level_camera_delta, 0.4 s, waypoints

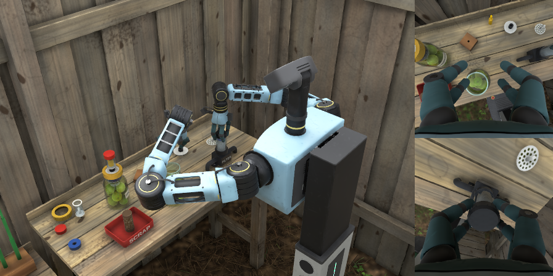R 23 1138 1621, 0 100 0, 37 0 93, 30, tips 20 -23 129, 19 23 130, -19 23 130, -19 -23 130. L -173 1021 1405, -24 86 45, 88 0 48, 54, tips 19 35 131, 19 -35 131, -19 -35 131, -19 35 131. Base. Camera 1278, -2 58 82, 100 3 0

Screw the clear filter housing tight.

R500501500501525500482t499523491i500464481m500464481r500536482 L500500500500500500501t500500500i500500500m500501500r500499499 B500500500
